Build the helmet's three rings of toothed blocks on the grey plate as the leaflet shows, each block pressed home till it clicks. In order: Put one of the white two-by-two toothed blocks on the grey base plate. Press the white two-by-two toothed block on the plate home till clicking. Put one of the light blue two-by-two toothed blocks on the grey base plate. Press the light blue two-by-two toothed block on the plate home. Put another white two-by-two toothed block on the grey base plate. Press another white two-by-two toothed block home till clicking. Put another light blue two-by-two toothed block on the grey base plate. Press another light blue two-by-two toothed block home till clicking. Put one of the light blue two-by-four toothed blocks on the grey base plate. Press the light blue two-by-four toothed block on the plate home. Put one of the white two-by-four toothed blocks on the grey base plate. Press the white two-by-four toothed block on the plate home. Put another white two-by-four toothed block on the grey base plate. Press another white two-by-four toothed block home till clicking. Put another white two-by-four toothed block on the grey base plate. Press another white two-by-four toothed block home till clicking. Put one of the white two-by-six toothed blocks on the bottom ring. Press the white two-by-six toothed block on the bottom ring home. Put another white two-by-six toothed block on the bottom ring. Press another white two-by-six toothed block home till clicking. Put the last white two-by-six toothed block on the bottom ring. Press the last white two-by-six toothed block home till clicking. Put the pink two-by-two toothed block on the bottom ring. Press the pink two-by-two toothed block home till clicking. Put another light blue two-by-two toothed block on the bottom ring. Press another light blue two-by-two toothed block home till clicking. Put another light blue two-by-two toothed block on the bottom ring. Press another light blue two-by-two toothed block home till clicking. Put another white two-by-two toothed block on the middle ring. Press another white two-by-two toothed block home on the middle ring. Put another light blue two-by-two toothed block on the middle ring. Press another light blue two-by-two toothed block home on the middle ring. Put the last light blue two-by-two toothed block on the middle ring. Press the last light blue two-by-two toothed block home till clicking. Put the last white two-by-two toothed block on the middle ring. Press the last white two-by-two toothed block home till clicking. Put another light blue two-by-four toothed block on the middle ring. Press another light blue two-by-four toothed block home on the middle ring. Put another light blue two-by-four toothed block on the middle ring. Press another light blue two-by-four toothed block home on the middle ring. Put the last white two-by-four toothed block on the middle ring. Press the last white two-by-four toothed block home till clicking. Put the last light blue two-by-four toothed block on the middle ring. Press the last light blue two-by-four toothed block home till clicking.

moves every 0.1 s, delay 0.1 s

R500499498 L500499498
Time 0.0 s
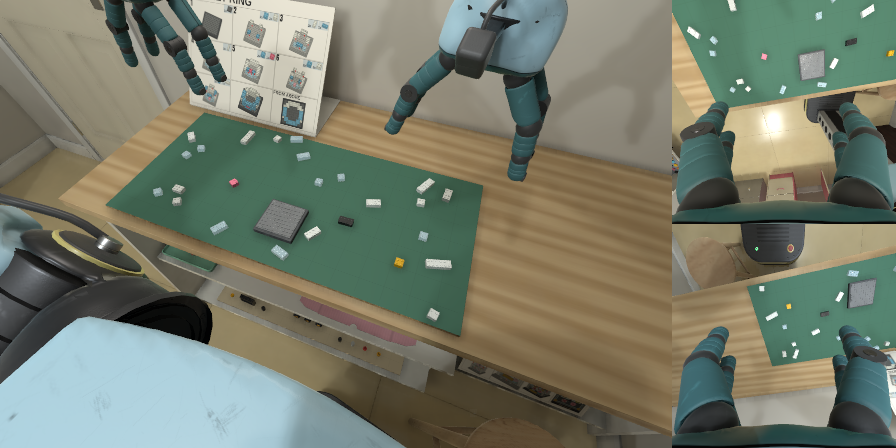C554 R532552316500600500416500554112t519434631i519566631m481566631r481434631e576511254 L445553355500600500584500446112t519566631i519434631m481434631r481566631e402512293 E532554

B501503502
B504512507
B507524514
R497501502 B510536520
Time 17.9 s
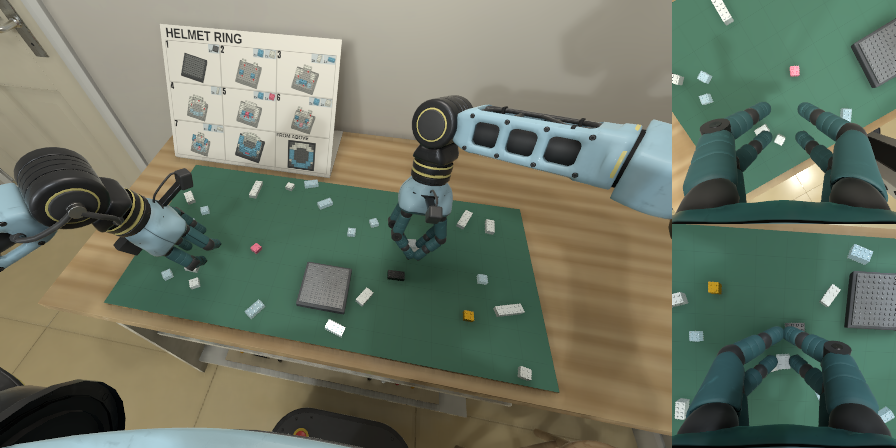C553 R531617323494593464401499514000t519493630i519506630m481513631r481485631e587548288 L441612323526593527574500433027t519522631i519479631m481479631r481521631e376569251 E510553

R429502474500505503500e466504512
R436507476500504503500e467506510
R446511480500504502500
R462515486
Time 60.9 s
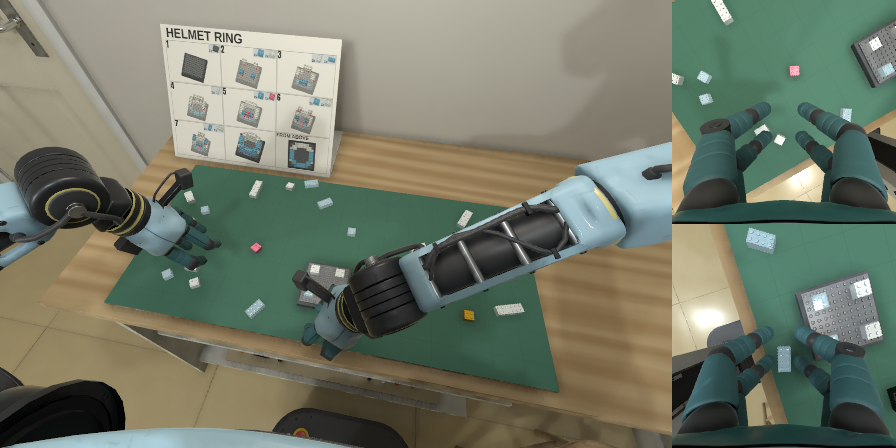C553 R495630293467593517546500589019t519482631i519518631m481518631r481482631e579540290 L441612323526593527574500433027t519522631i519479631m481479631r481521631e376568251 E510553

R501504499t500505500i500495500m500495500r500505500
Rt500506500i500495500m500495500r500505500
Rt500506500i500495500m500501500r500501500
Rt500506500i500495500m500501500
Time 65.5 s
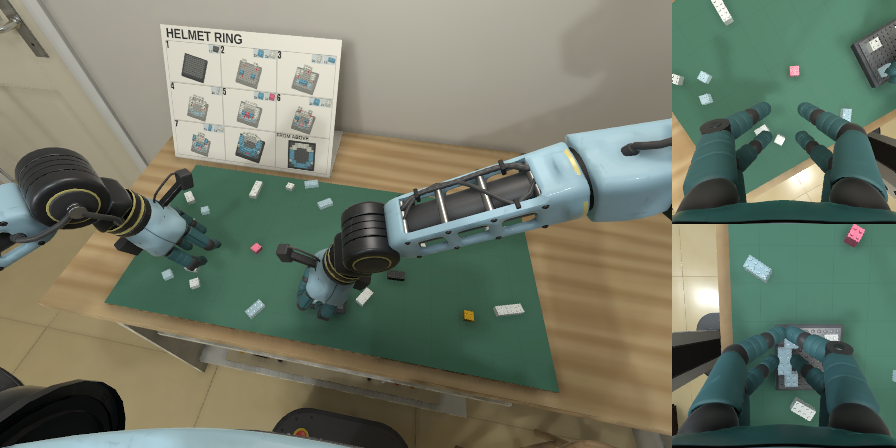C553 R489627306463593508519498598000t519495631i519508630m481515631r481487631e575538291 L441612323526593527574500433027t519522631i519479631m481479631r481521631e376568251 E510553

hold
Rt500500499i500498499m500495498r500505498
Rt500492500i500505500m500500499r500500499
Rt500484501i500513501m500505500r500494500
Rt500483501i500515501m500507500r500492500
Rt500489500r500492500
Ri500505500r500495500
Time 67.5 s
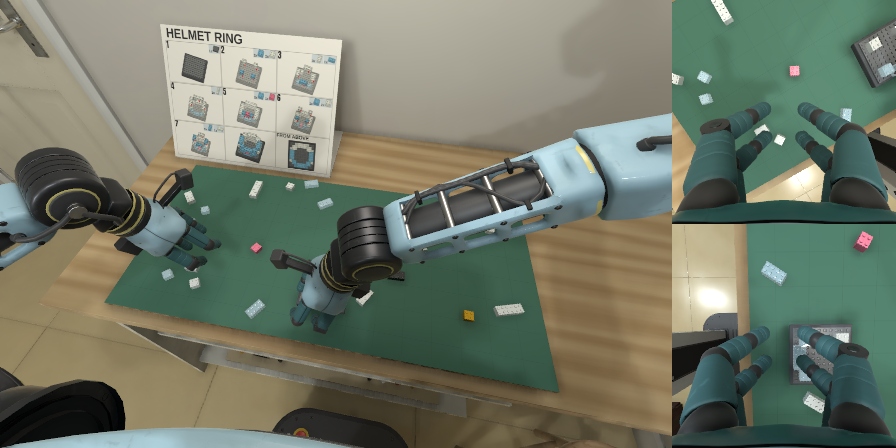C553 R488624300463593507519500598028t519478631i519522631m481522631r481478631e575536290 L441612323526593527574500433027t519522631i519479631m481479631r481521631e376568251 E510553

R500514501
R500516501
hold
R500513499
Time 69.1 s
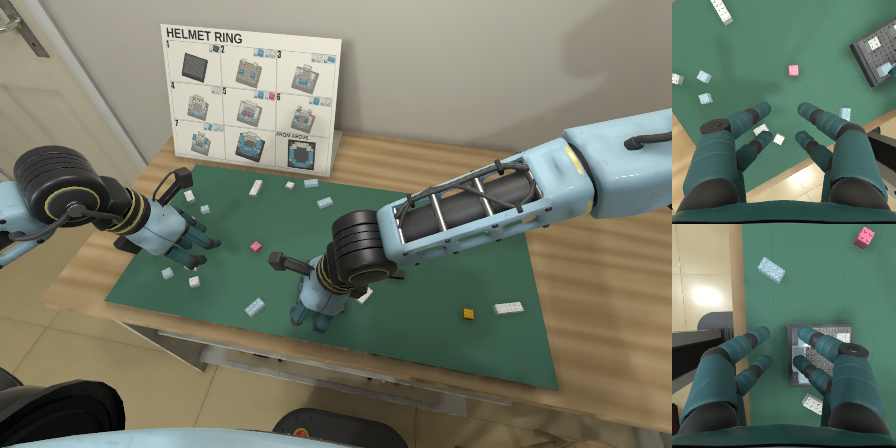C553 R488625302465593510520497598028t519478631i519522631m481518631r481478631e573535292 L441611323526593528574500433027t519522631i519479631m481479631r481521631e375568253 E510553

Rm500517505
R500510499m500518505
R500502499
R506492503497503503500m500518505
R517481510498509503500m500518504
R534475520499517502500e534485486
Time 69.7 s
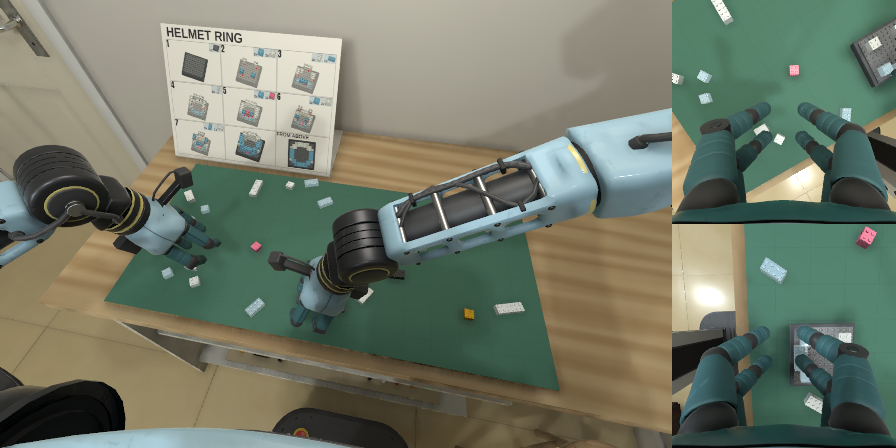C553 R488624301465593509520498598028t519478631i519522631m481522633r481478631e574535291 L441611323526593528574500433027t519522631i519479631m481479631r481521631e376568252 E510553

R550477527499525501500m500496498e542482480
R561484531499530501500m500488496e543486477
R567490535499533500500m500487496e543490475
R569494537500534500500e540494474
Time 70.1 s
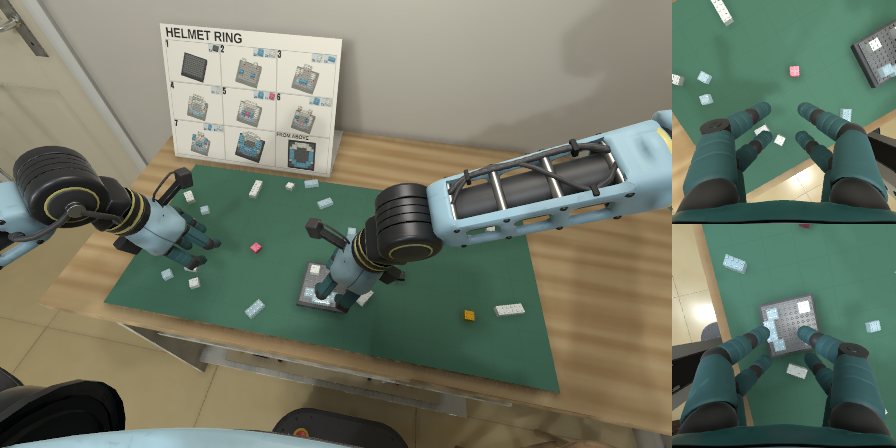C553 R502617309466593516543500590028t519478631i519522631m481530634r481478631e587530285 L441611323526593527574500433027t519522631i519479631m481479631r481521631e376568251 E510553

R570497537500535499500e535497475
R570499536500535499500e533503476
R570500536500535499500e533512477
R570502536500535499500e531519479
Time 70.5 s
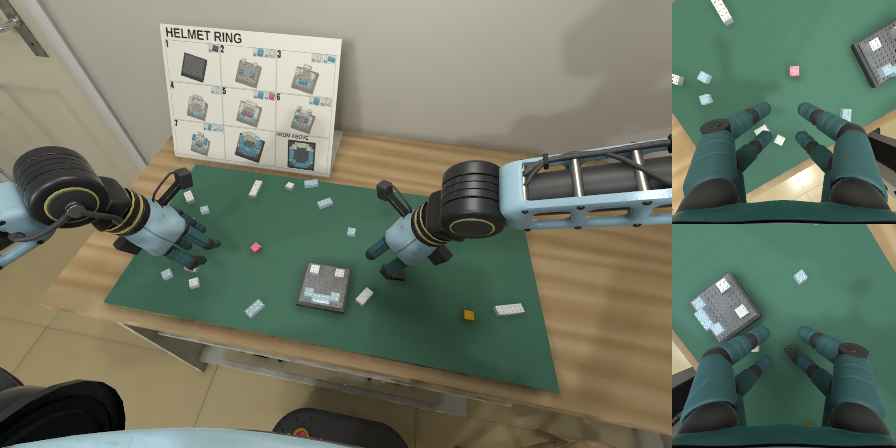C553 R525616322475593528575501566028t519478631i519522631m481522631r481478631e600529276 L441612323526593527574499433027t519522631i519479631m481479631r481521631e376568251 E510553

R570503535500535499500e527522481
R571505535501535499500
R571506535501535499500
R570508535501535499500
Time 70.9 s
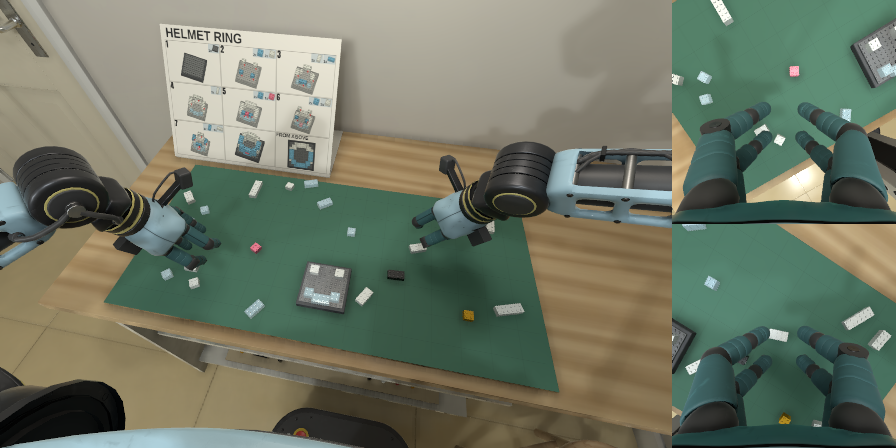C553 R549617334487593535595501532028t519478631i519522631m481522631r481478631e609536269 L441612323526593527574500433027t519522631i519479631m481479631r481521631e375568251 E510553

R570510534500535499500e506516497
R566512531500533499500
R559514527500529499500
R546516520501522499500
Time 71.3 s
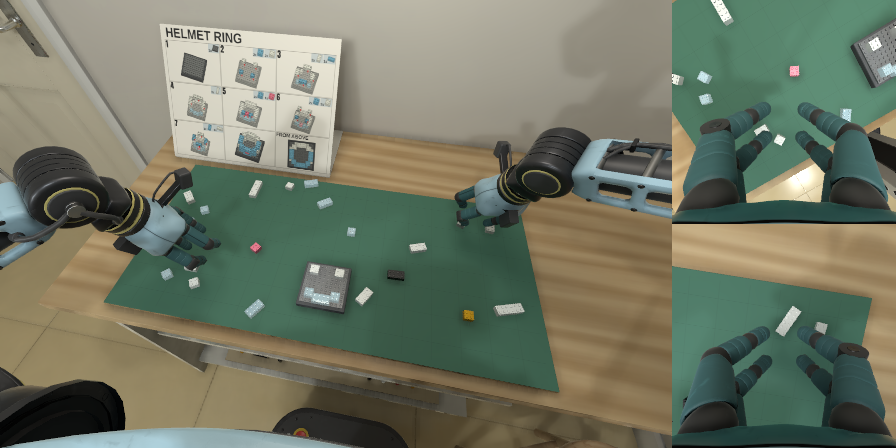C553 R572620346502593537600501493028t519478631i519522631m481522631r481478631e612541267 L441611323526593527574500433027t519522631i519479631m481479631r481521631e375568251 E510553

R530516514501515499500
R517515507
R507511503501504499500
R503506500
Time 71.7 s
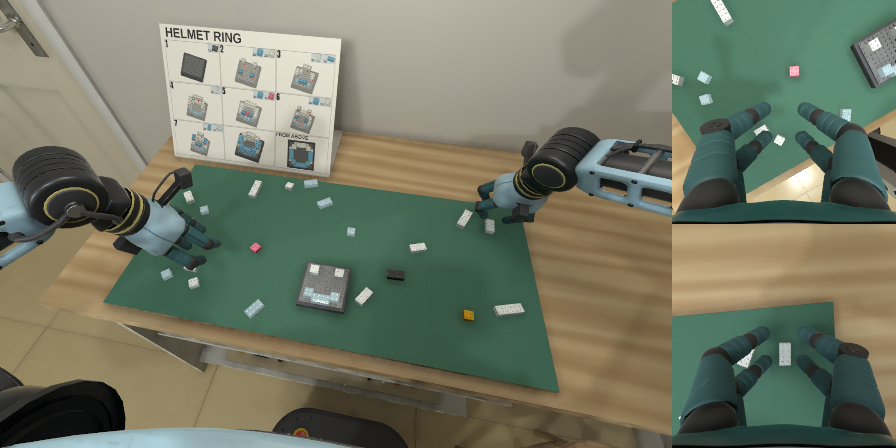C553 R584625351510593536596501472028t519478631i519522631m481522631r481478631e611544268 L441611323525593528574500433027t519522631i519479631m481479631r481521631e375568251 E510553

hold
R500501499
hold
hold
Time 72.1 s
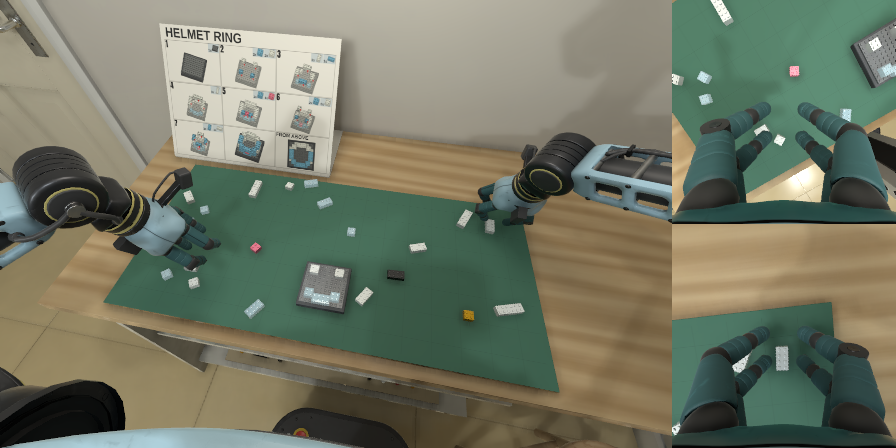C553 R585627351511593536596500471028t519478631i519522631m481522631r481478631e611545269 L441611323526593527574500433027t519522631i519479631m481479631r481521631e375568251 E510553

hold
R499506499500499500500t500505500i500495500m500495500r500505500
R498512499
R498513499t500505500i500495500m500495500r500505500
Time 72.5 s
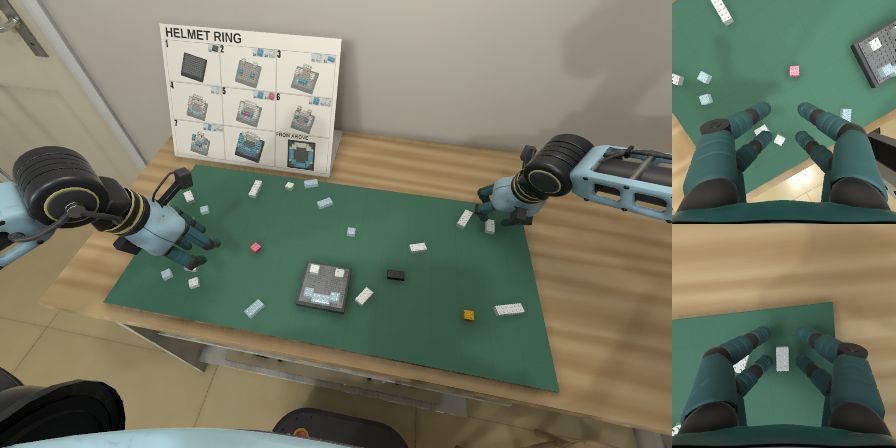C553 R585628352511593536596500471023t519480631i519520631m481520631r481480631e611545269 L441611323526593527574500433027t519522631i519479631m481479631r481521631e375568251 E510553

R498508499500499500500t500505500i500495500m500495500r500505500
Rt500505500i500495500m500495500r500505500
R500501499t500505500i500495500m500495500r500505500
Rt500505500i500495500m500499500r500502500
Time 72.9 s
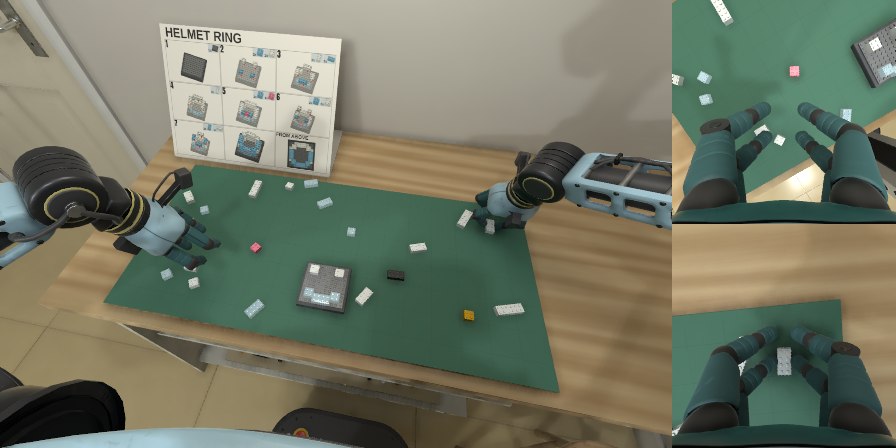C553 R584631351510593536596500472011t519486631i519514631m481515631r481485631e610547270 L441611323526593527574500433027t519522631i519479631m481479631r481521631e375568251 E510553

R501500499t500505500i500495500r500500499
Rt500505500i500495500r500500499
Rt500505500i500495500
Rt500504500i500495500
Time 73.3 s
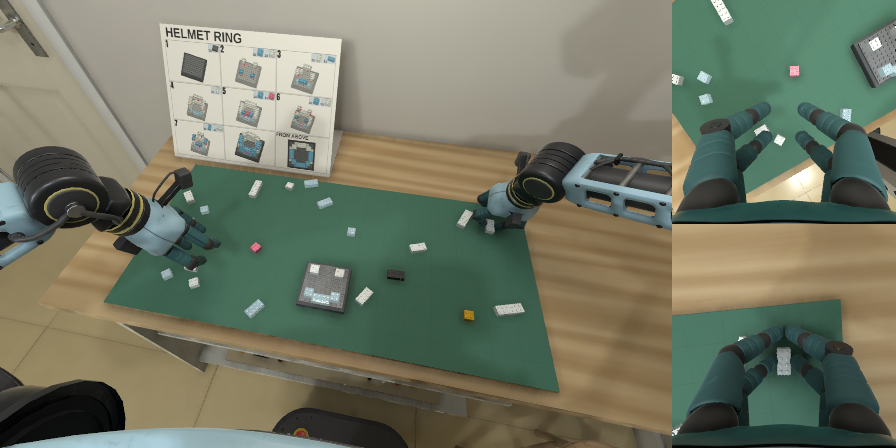C553 R585631352510593536596500472000t519492631i519508631m481515631r481485631e610547270 L441611323526593527574500433027t519522631i519479631m481479631r481521631e375568251 E510553

Rt500502499i500496498m500494498r500505499
Rt500504497i500492495m500489496r500510496
Rt500501498i500496497m500494498r500505498
Ri500497498
hold
R500498499r500505499
R500495499
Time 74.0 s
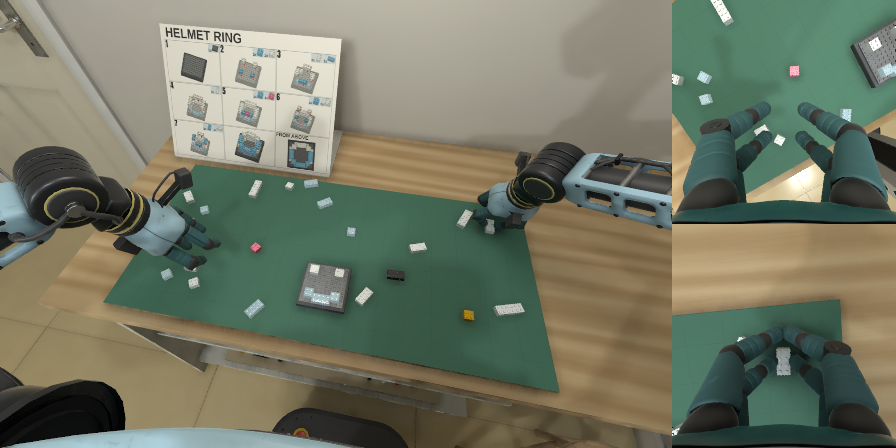C553 R585631352510593536596500472000t519493630i519506630m481513631r481485631e610547270 L441611323526593527574500433027t519522631i519479631m481479631r481521631e375568251 E510553

R498489498500499500500
R496483497500498500500e500490499
R486479495500493500500
R471477491501485500500
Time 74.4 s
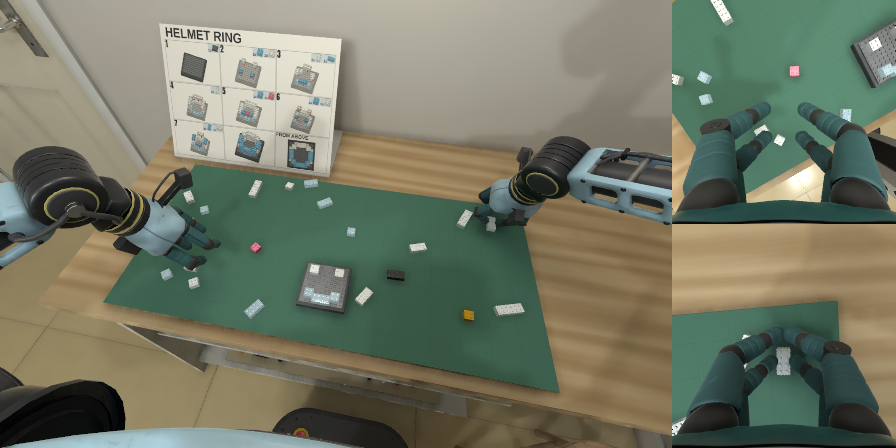C553 R584627351510593536596500474000t519493630i519506630m481513631r481485631e611546269 L441611323526593527574500433027t519522631i519479631m481479631r481521631e375568251 E510553

R455479486501477500500
R442481481502470500500
R434484479502466500500e496491503
R431486477502464500500e493493507
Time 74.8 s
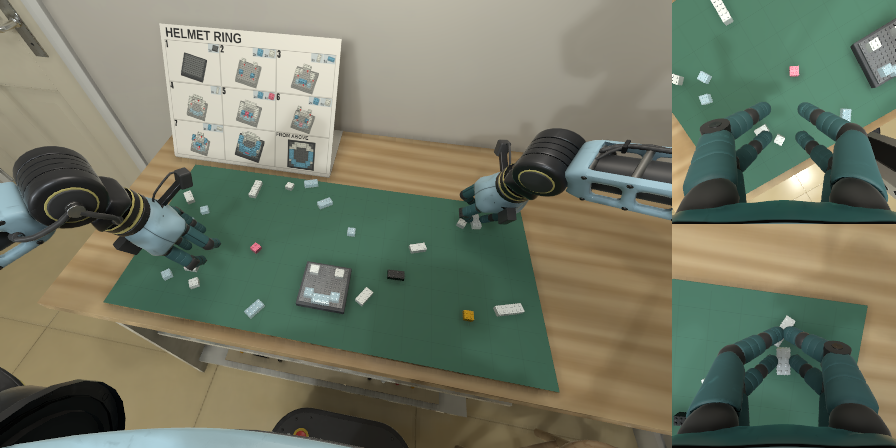C553 R568620347500592539600500500000t519493630i519506630m481513631r481485631e611542268 L441611323526593527574500433027t519522631i519479631m481479631r481521631e375568251 E510553

R430489476502463501500e490493510
R429491476502463501500e489496512
R429493476502462502500e484497516
R429495475502462502500
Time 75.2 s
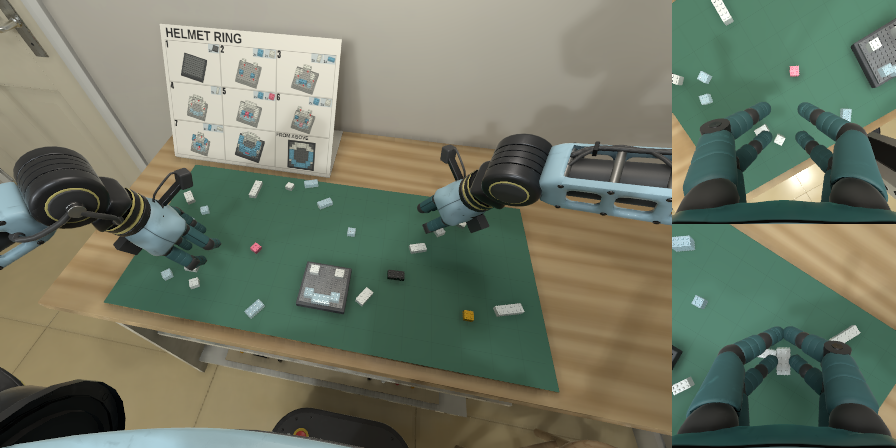C553 R545617340484591538591499541000t519493630i519506630m481513631r481485631e608540271 L441612323525593527574500433027t519522631i519479631m481479631r481521631e375568251 E510553

R429497475502462502500
R429498474501462502500
R429500473501462503500e471507524
R430502473501462503500e466508525
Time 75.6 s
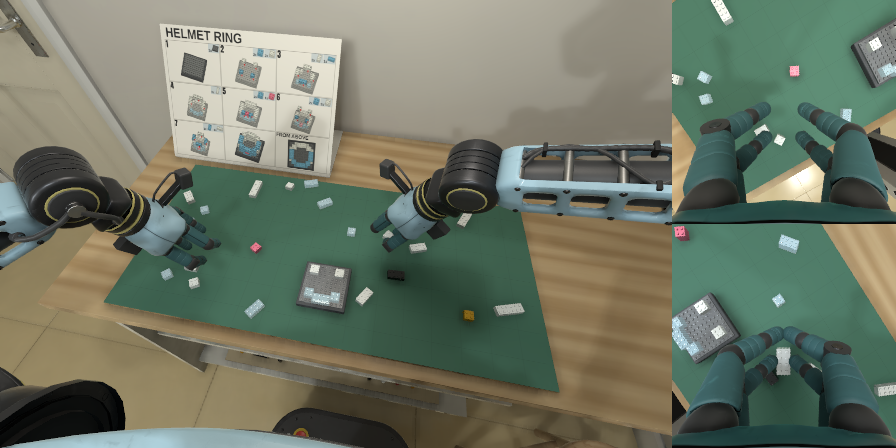C553 R520616332468590529565499576000t519493630i519506630m481513631r481485631e601540278 L441612323525593527574500433027t519522631i519479631m481479631r481521631e375568251 E510553

R434506475501464503500
R442509478501468503500
R454512482500475503500
R470514487500484502500
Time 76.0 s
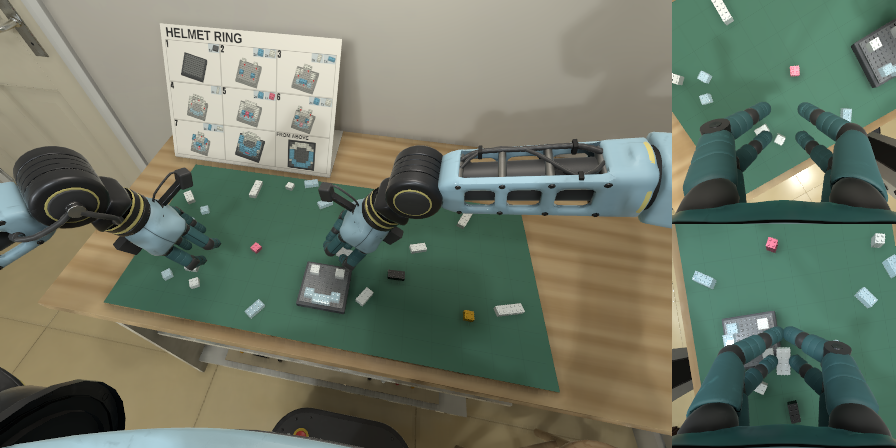C553 R499618324457589514530499595000t519493630i519506630m481513631r481485631e590543286 L441612323525593527574500433027t519522631i519479631m481479631r481521631e376568251 E510553

R484514492500491502500
R493511496
R498507498
hold
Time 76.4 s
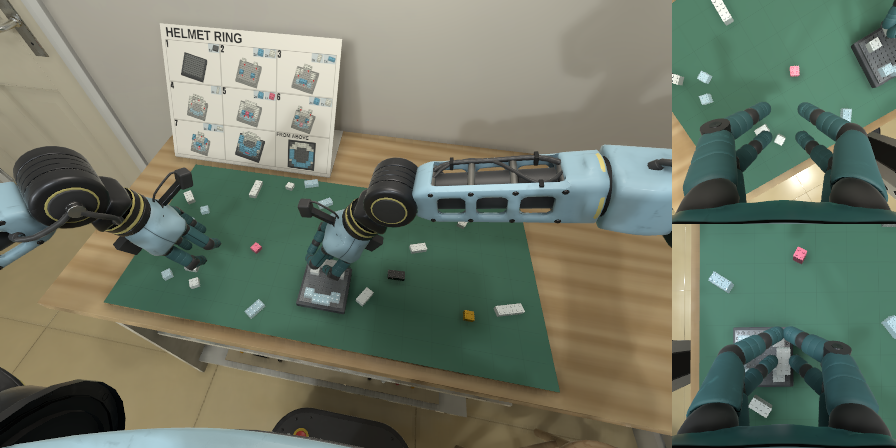C553 R493622321454588509519500598000t519493630i519506630m481513631r481485631e585548289 L441612323526593527574500433027t519522631i519479631m481479631r481521631e376568251 E510553

hold
hold
hold
R501501500498499500500
R501502501496499500500
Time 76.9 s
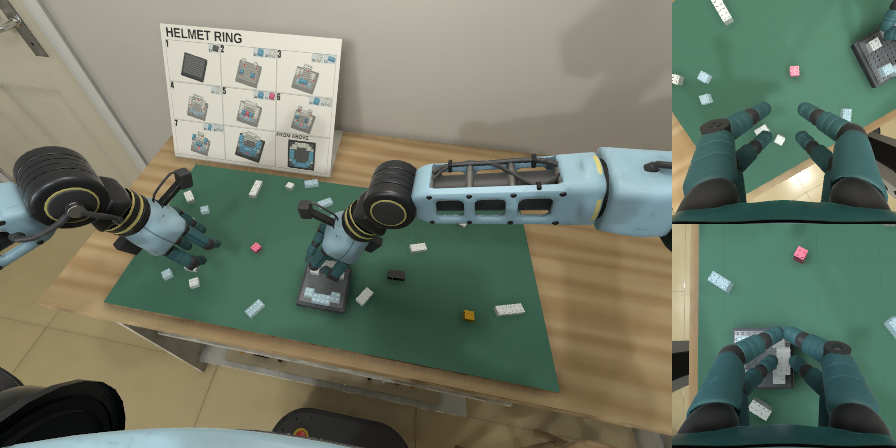C553 R492623321454588509519500598000t519493630i519506630m481513631r481485631e585549289 L441612323526593527574500433027t519522631i519479631m481479631r481521631e376568251 E510553

R501502501496499501500
R501502501
R501502500
R501502499500500500500
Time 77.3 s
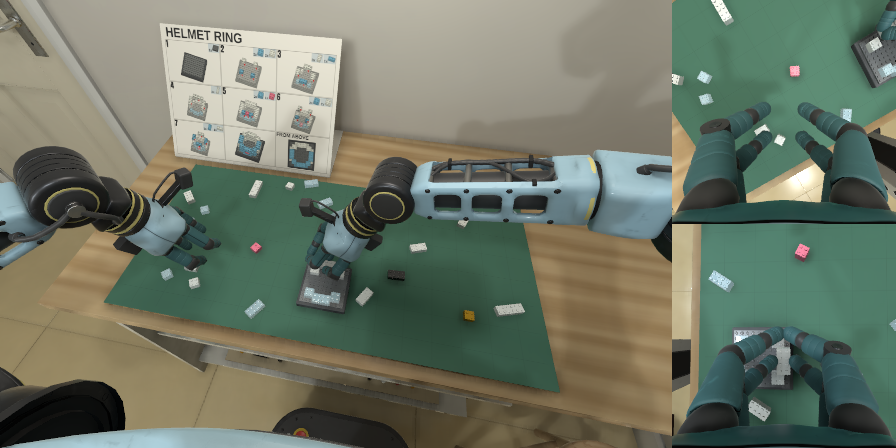C553 R493624322453588505518504598000t519493630i519506630m481513631r481485631e585551289 L441612323526593527574500433027t519522631i519479631m481479631r481521631e376568251 E510553

R501502498500500499500
R501501498500500497500
R501502499499500494500
R499502500499500492500
